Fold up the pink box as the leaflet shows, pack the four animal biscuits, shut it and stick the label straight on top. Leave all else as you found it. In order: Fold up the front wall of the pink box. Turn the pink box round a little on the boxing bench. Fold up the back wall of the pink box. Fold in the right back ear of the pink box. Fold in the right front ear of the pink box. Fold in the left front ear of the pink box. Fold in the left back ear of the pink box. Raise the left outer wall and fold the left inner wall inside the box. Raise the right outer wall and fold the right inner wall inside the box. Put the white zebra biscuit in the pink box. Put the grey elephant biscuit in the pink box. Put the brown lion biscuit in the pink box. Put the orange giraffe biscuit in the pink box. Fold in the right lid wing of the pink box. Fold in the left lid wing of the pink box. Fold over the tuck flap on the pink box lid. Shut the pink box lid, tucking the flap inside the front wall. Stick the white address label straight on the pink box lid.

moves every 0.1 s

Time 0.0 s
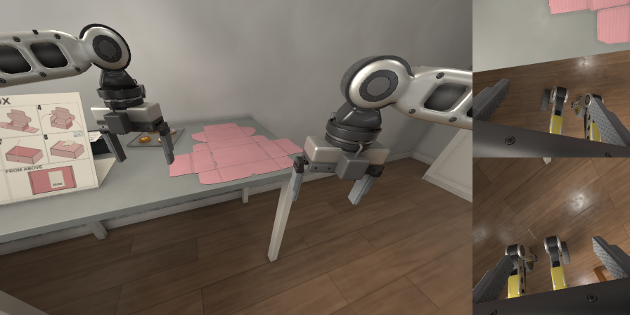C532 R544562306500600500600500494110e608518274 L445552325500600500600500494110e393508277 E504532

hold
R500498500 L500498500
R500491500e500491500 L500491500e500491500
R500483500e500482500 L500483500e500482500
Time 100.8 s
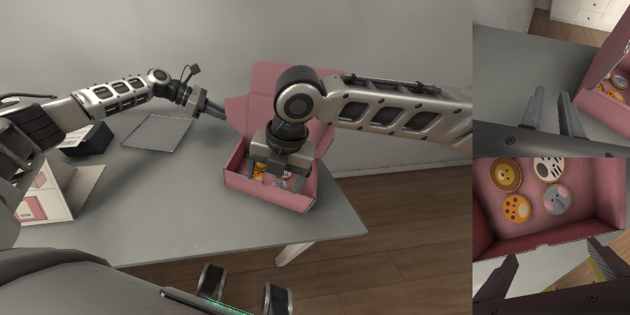C548 R521580300500600500592500462096e590529282 L490575365586550502503500400020e404543304 E515548

R501506500
R501512501500499500500 L503500500
R501513501 L519500498
R500510501 L532500494500499500500
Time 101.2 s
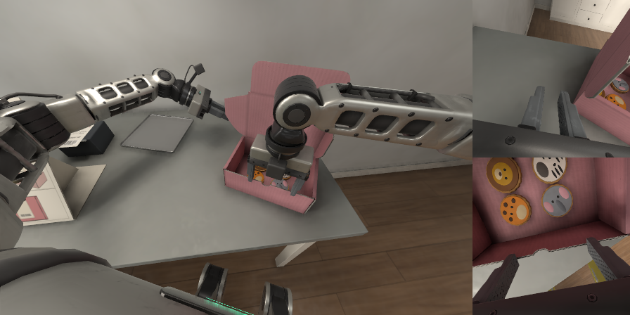C548 R521584301500600500593500463095e590531282 L496575365586550503503500400020e405543305 E515548

R501508500 L516501485e497498498
L491501479500500500500e481495488
L484501477499505500500
L494500478499512500516
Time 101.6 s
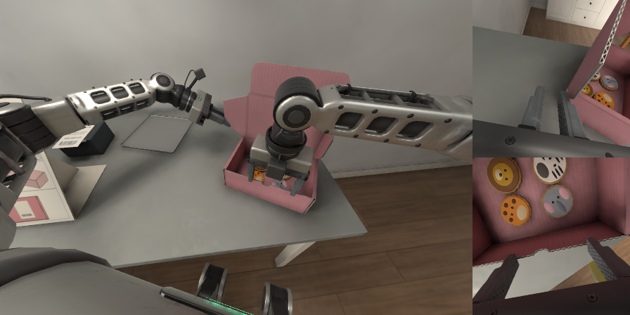C548 R521584301500600501593500463095e591531282 L495576358586550501501500400020e402543302 E515548

L506500481500516500500
L515500482500518500528
L523500480500519500500
L528500480500518500508
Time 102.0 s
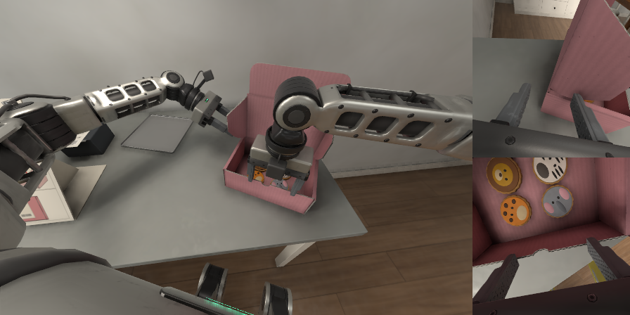C548 R521584301500600501593500463095e591531282 L500576349584551479476500403056e407544305 E515548

L531500482500514500500e525500514
L530500487499508500500
R500508499 L527499495
L524500501500500500490
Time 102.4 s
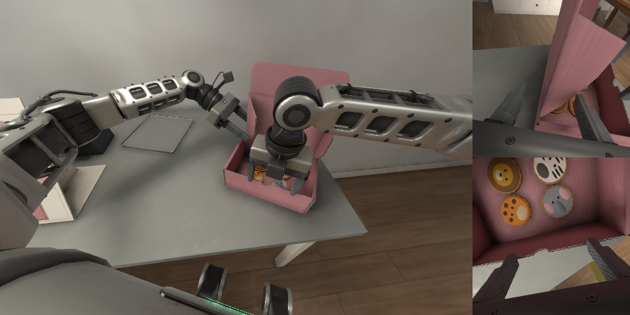C548 R521584301500600501593500463095e590531282 L513575344580551468463500407061e417545311 E515548

L516500501
R500506499 L508500499500500500460
R500497499 L503500499500500500460
R501484499499499500460 L500501501500500500482
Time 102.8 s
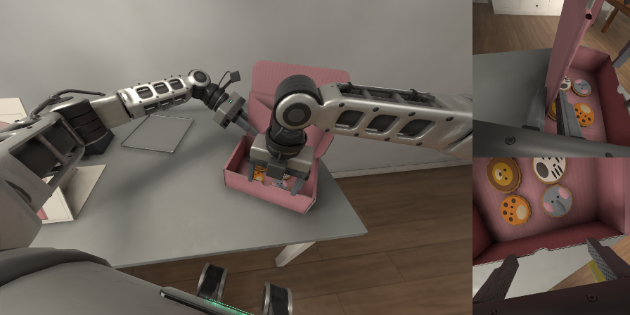C548 R521582301500600500593500463091e590531281 L516575343580551468463500407014e420545312 E515548

R506462498501496498460 L500501500
R511444497502492495479e501463497
R514438498505482488500e495444495
R515438501508473482500e487427489
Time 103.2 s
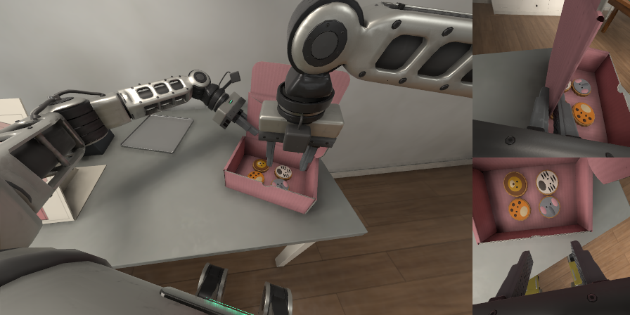C548 R526559300512599507598490482054e590515280 L516575344580551468462500407008e420545312 E515548

R516441510509469478500e483423480 L500501500500499500497
R518443520509469478500e482429472
R520448530509468478500e487448473
R520452537509468478500e493470482 L500501500500500500500
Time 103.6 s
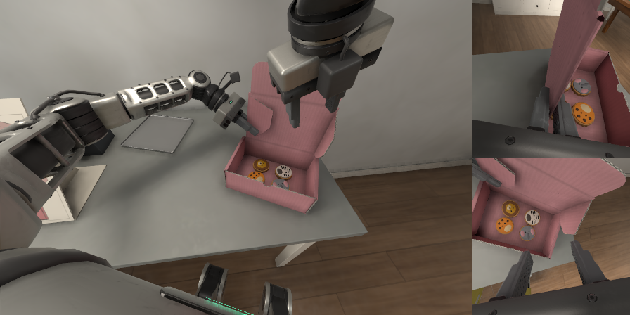C548 R534536310534589532588458523054e584487270 L516575344580550468463500407007e420545312 E515548

R520456543509468478500e499485488
R517459546509468478500
R507465550509467478500
R494474554509468478500
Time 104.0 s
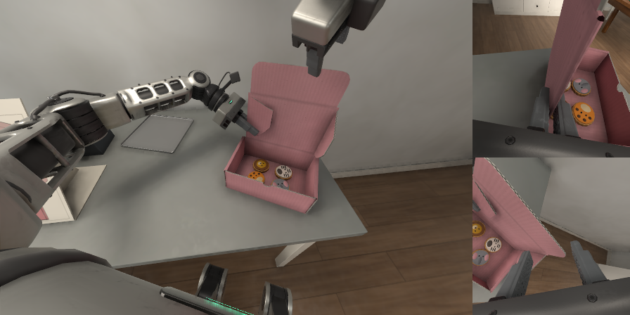C548 R538519330538571560552430550054e583482266 L516575344580550468463500407007e419545312 E515548

R478489554509471480500
R467501550508475483500
R467507540505485490500
R474508528502494497500
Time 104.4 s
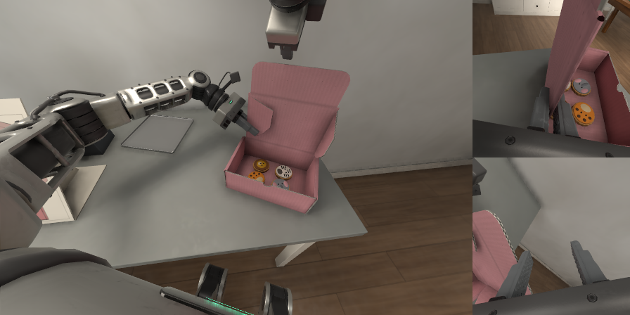C548 R527519349532557576521418553054e575485273 L516575343580550468463500407007e420545311 E515548

R485505514
R494503504
hold
R499501500500500500500
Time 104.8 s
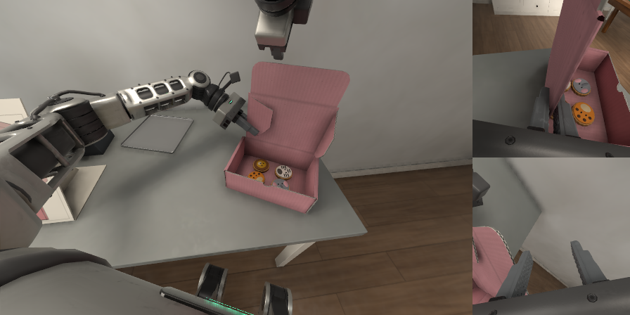C548 R524520351531557576521418553054e571487275 L516575344580550468463500407007e420545312 E515548

hold
R500502500
R500507498500499500500
R498512494500498500500
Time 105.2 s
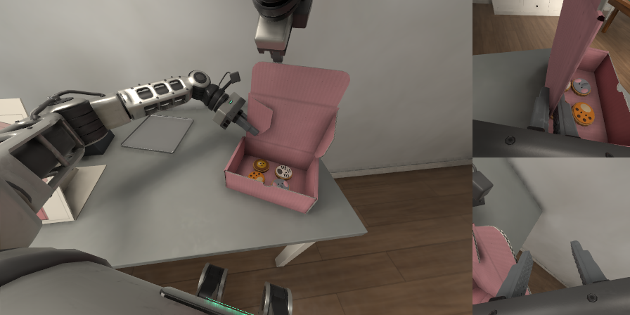C548 R524521351530557576521418553054e571487275 L516575343580550468463500407007e420545312 E515548

R496510488500498500500
R493507482
R491511476
R489516473
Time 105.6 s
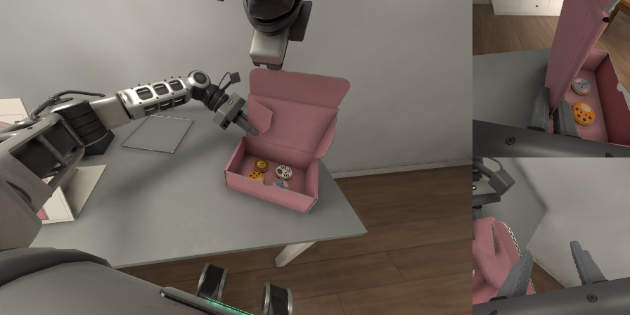C548 R521524342529556577520417553053e572486275 L516576343580550468462501407007e420545312 E515548

R490523473
R491528476e496502502
R493531482497500501500e495504504
R495530488496500501500 L500501501499499500508
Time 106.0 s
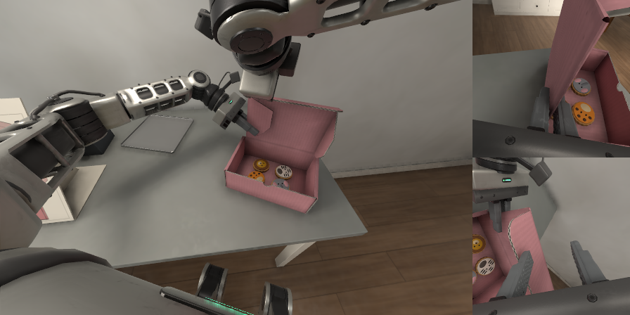C548 R517534333529558576521419555053e571487275 L516575343580550468462501407010e420545312 E515548

R497524492495500501500
R498516496496500501500 L498500501499500500534
R500509499 L490498503
L480497505
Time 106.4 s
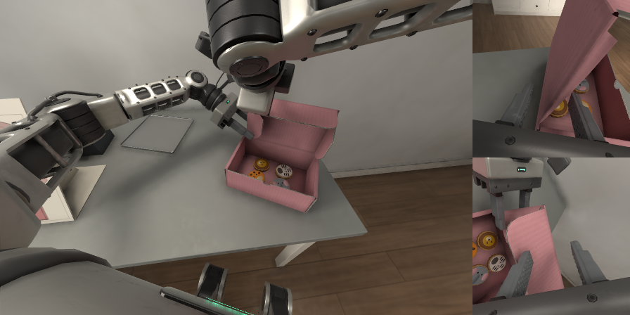C548 R517540331528561574521421558054e570489277 L513575344580550468463500407050e419545311 E515548

L465495509e482495493
L459494514500500500460e482493493
L478501529500500500460e508497504
L504512539500500500471e538502516
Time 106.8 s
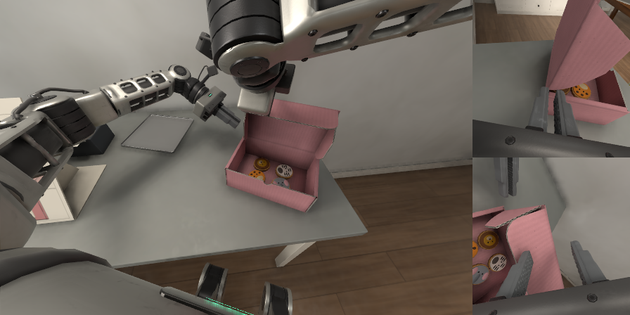C548 R517539331528561574521421558054e571489277 L501575354581550468463500407000e415543310 E515548

L525524526
L535533504
L539538489
L537537484
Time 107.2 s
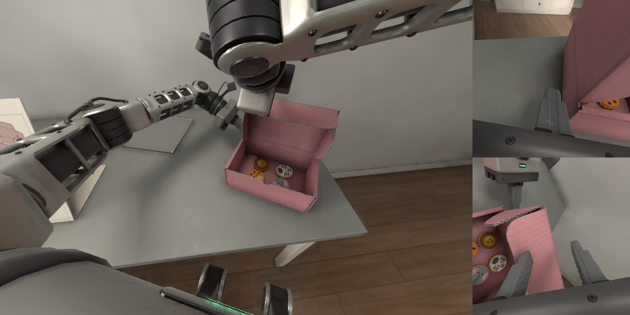C548 R517540331528562574521421558054e570489277 L515589355580550468463500407000e430549314 E515548

L524524488
L510509495
hold
hold
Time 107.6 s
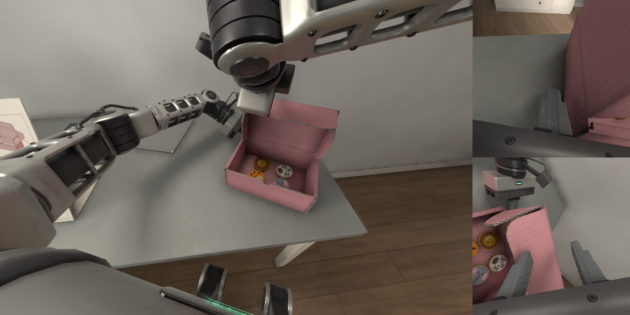C548 R517540331528562574521421558054e570489277 L520593353580550468463500407000e433553313 E515548

R500505501499501500500 L501503491
R500509501498502501500 L503506483
R499514497496501502500 L502505486e490500498
R497518493494500502500 L501502494
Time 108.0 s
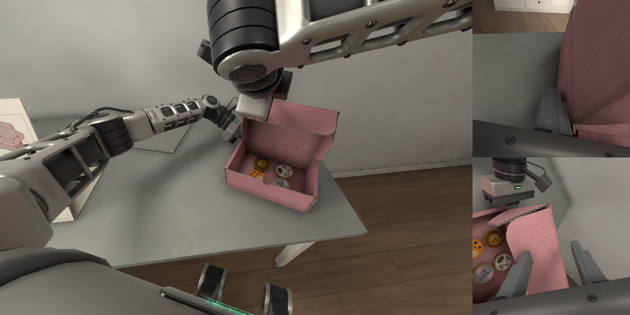C548 R516544330528565571524424561054e570491278 L521595348580550468463500407000e429554312 E515548

R495524488492500503500
R493529484491500503500
R493531483491500504500
R493531485491500504500
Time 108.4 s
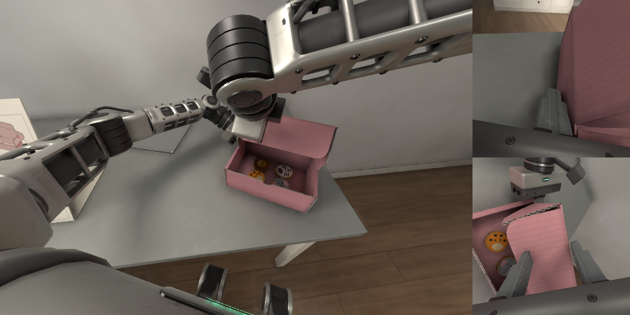C548 R514553325525573563526432568054e570496281 L521595347580550468463500407000e429553312 E515548

R494530487491500504500
R495529488491500503500e499512506
R496529490491500503500
R497528493491500503500
